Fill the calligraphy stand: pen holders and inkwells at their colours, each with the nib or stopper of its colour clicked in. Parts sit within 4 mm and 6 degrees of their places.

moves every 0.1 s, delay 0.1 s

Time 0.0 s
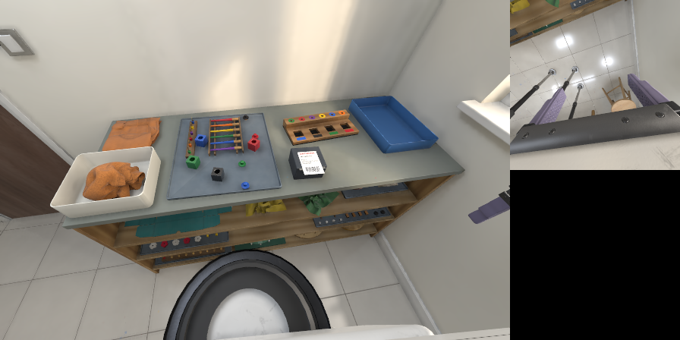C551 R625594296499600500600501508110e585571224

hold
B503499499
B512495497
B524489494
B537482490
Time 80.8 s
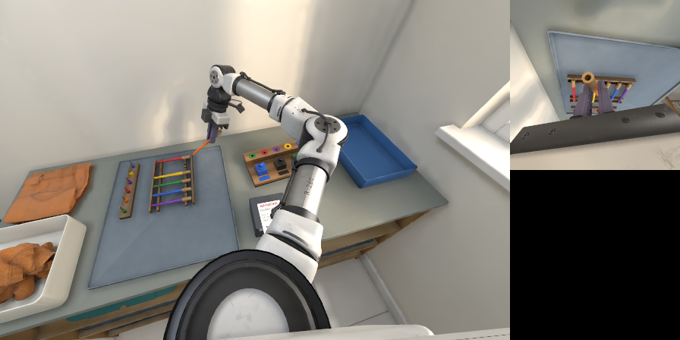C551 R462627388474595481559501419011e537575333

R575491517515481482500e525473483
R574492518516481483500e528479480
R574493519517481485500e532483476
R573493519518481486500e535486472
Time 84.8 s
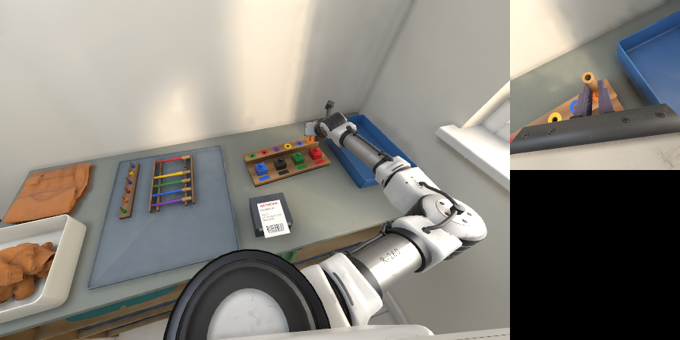C551 R561639416500570571600500500011e581584287

hold
hold
hold
R500496497
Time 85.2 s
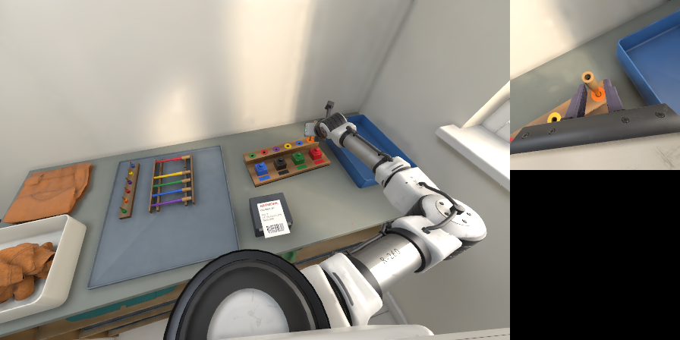C551 R561640416500571571600500500030e581584287

R500490490
R499476487
R497460488499501500500e505475491
R485454488495504500500e501465498
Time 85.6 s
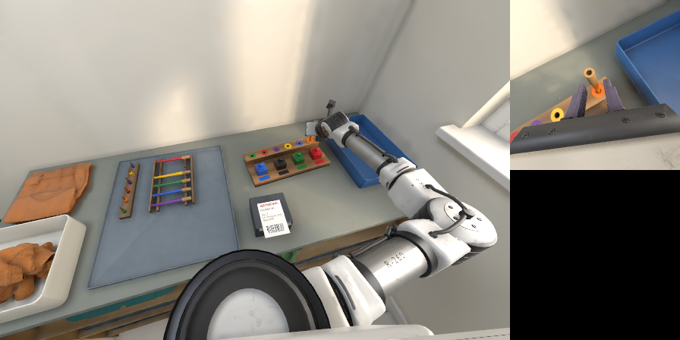C551 R561633412500570571600500500030e583579283

R469459483489509501500e494458511
R453473477484514502500e488460521
R444488472480517503500e482466530
R439499470479518505500e478474535
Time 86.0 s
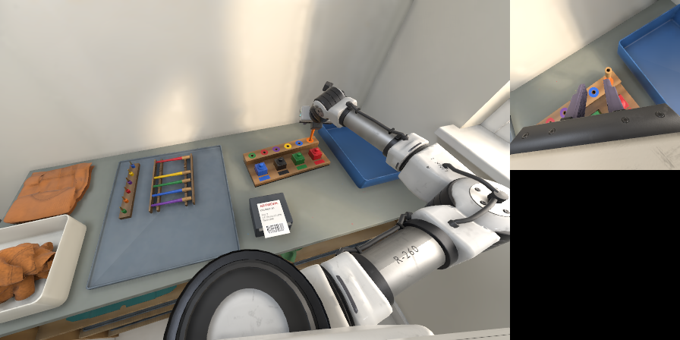C551 R551620406507579561599500489030e581567287

R437504469478519506500e474481539
R437506468479519507500e473487538
R436507468479518508500e473495537
R436507468480518510500e474501534
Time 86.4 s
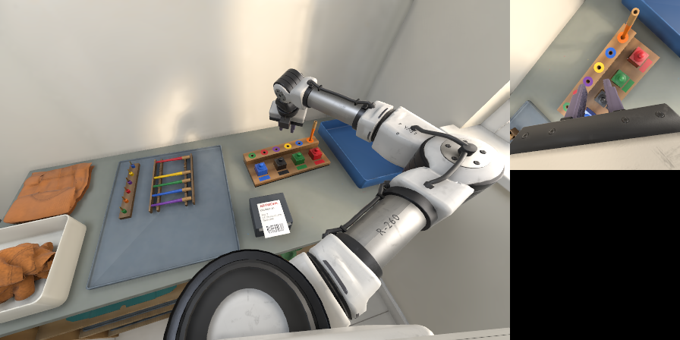C551 R523620392512594530592501461030e570558304

R435507469480518511500e474504532
R434508469481518512500e476510529
R433508469482518514500e478515526
R433509469483518515500e482518521
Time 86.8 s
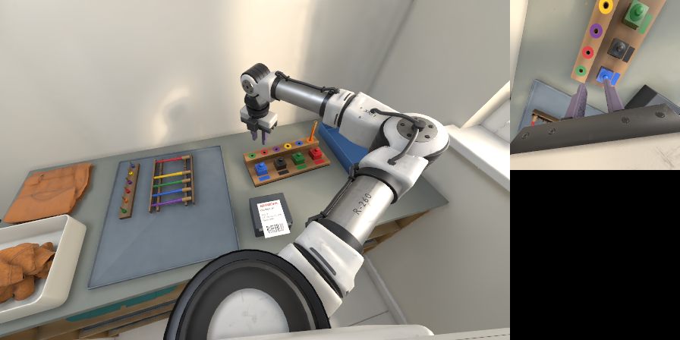C551 R498623379502600503580500440030e560562316

R434509470484518516500e484521518
R434510471485518516500e487526515
R433511472486518517500e488528513
R433512473488518518500e490531510
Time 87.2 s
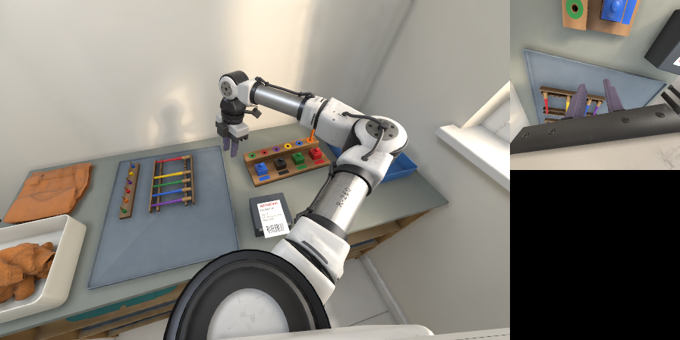C551 R471626367479596484562500421030e554571322

R434514474489518519500e493534506
R435516474490517520500e495538503
R435518475491517520500e495540501
R441523478493516519500e495541499
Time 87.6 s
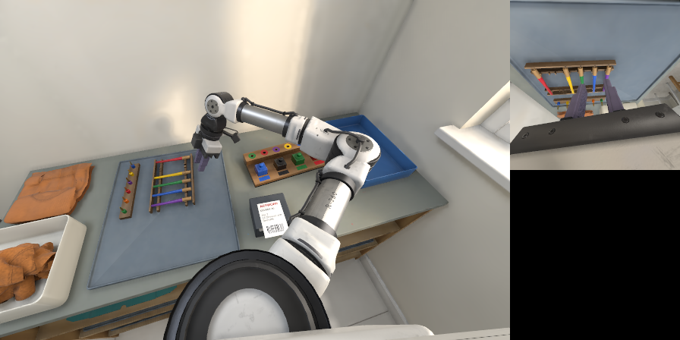C551 R448631358455587478544500410030e552581324

R449527482495514516500
R463528487497510512500
R478525492499506508500
R491520497
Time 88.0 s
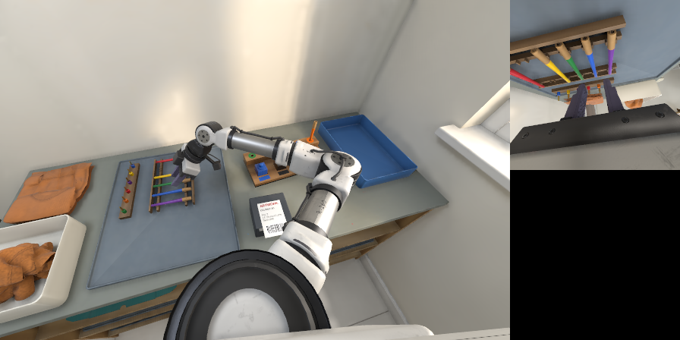C551 R428641350434573482526499403030e549595324

R498512500
R500507501
hold
hold
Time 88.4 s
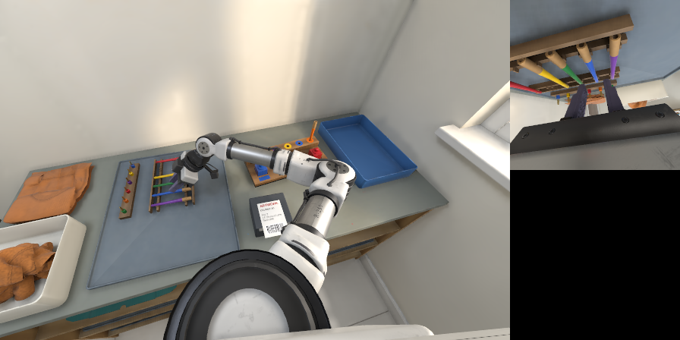C551 R425647349432571483524500403030e548601323

hold
R499508500
R498517500
R497523500e496510499
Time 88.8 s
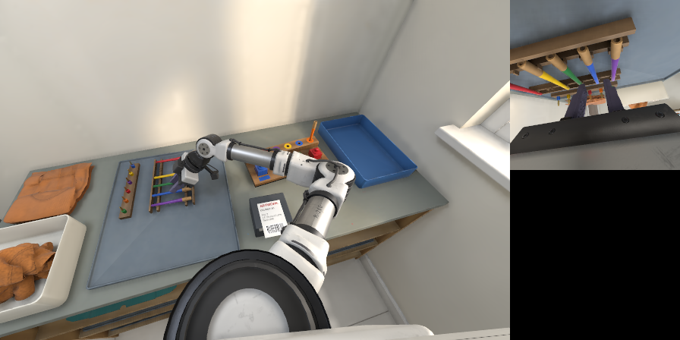C551 R425649350432571483524500403030e548601323

R498523500e496510499
R499518500e498509498
R500512500e500506498
R501505501e501501499
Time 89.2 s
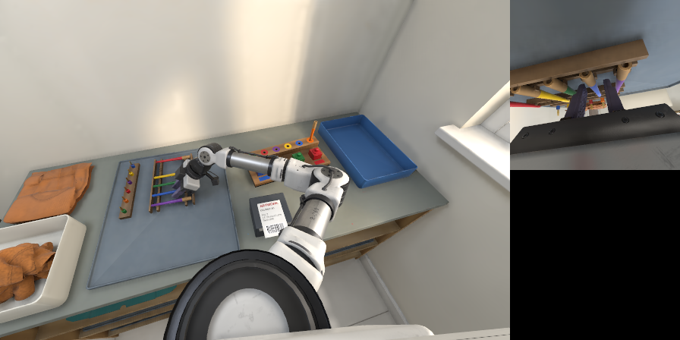C551 R424657349431571483524500403030e546605322

hold
R500500500
R500500500500500500470
hold
R500500500
hold
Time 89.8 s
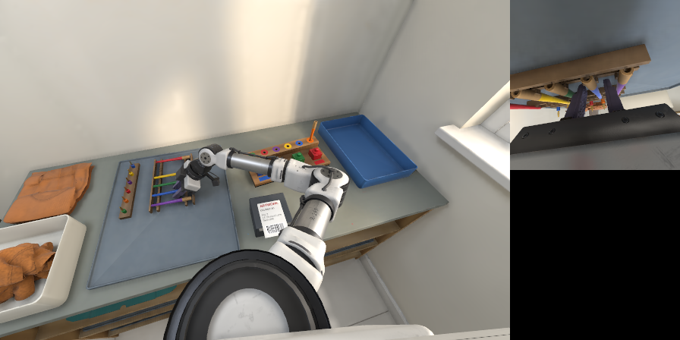C551 R425658350431571483524500403029e546606322

hold
hold
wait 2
R500491500
R501480500500499500500
